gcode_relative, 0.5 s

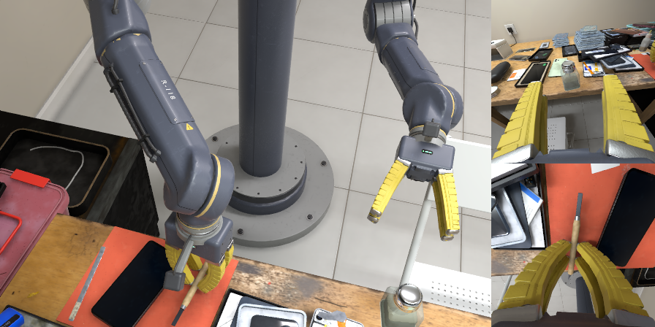R 767 -85 28, 9 -4 -99, -36 -93 1, 8. L 689 258 98, 95 -23 -21, -24 -97 0, 95. Camera 1163 11 843, -62 -3 -79, -6 100 1

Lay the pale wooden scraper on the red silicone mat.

T1 G91 G1 X0.3 Y0.9 Z-14.7 A0.0 B0.0 C0.0 S6.5
T2 G91 G1 X0.0 Y0.1 Z0.0 A0.0 B0.0 C0.0 S94.9
